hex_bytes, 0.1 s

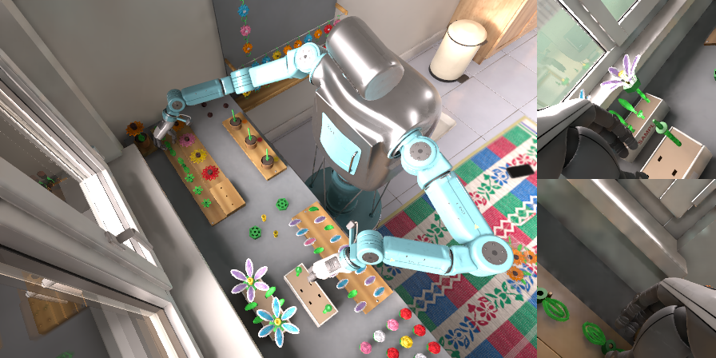R -474 1193 810, 1 100 -1, -83 0 -56, 28, tips 15 26 124, 24 68 125, 6 69 125. L 130 1045 223, 0 100 0, 94 0 35, 28, tips 15 -25 124, 24 -68 126, 6 -68 125. Base. Camera 1248, -3 88 47, 100 3 0

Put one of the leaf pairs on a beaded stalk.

7FD8087FF80A7FA803B5B800800800800800800800800800800800800800800800B65800800800800800800800800800800800800
